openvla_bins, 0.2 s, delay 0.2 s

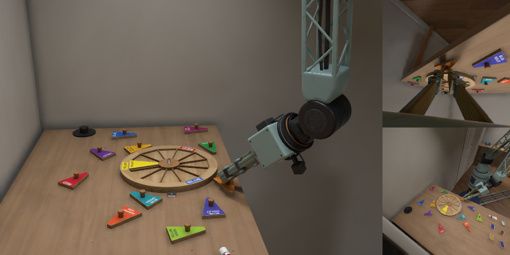R 100 120 1196, -53 44 73, -71 24 -66, 13. Base. Camera 577, 0 -94 -35

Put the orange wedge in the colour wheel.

112 109 135 130 120 125 0 128 128 128
